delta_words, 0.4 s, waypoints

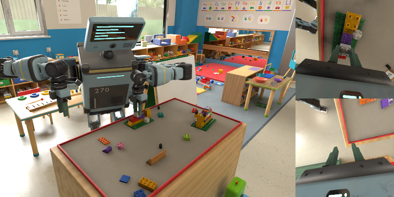R -389 430 852, 0 100 -1, 70 -1 -71, 42. L -48 521 1045, -1 100 -1, 70 -1 -72, 30. Base. Camera 598, 1 38 92, 100 -2 0

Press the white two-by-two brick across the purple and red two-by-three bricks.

R right 1 down 1 near 2 tipaway 0 L down 8 tipaway 0 close 30 B500500500
